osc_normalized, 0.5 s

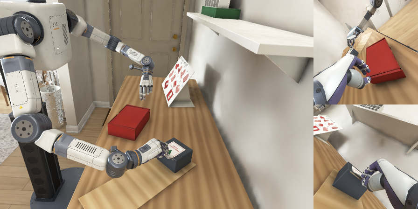R 627 -305 916, 65 37 -66, 49 46 74, 0, tips 15 41 124, 24 54 125, 6 53 124, -10 40 58, -21 40 53. L 507 140 956, 0 -17 -99, 2 98 -17, 10, tips 15 -35 124, 23 -59 126, 6 -59 125, -10 -40 66, -21 -39 60. Camera 574 -954 1485, 2 89 -46, 100 1 6

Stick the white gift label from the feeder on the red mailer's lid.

[-0.004, -0.001, 0.266, 0.000, 0.000, 0.000, 1.00, 0.000, 0.000, 0.000, 0.000, 0.000, 0.000, 0.000, 0.000, 0.000, -0.003, 0.005, -0.006, -0.003, 0.006, -0.011, 0.000, 0.000, 0.000, 0.000, 0.000, 0.000, 0.79, 0.000, 0.000, 0.000, 0.000, 0.000, 0.000, 0.000, 0.000, 0.000, 0.000, 0.000, 0.000, 0.000, 0.000, 0.000]
